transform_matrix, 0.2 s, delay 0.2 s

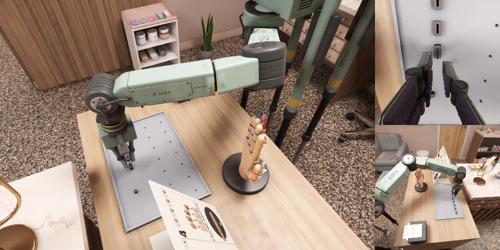R 795 140 71, 0 0 -100, -100 7 0, 13. Base. Camera 815 594 658, -30 -61 -74, -88 47 -3
matrix: -0.068 -0.998 0.001 0.795 -0.998 0.068 -0.003 0.140 0.003 -0.001 -1.000 0.071; gripper: 0.013
base: 0.000 0.000 0.000

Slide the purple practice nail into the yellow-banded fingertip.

matrix: -0.074 -0.997 0.002 0.795 -0.997 0.074 -0.004 0.140 0.003 -0.002 -1.000 0.047
